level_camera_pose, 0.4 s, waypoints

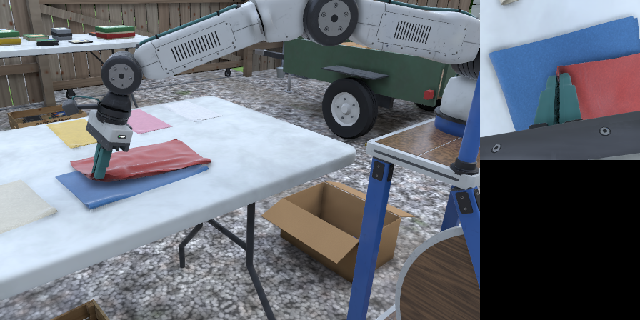R -301 377 797, -31 95 -9, -64 -14 76, 3. Camera 1159, 1 40 92, 100 -2 0
R425594449469595491436486576003

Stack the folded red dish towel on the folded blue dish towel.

R428598433469595491436486576000
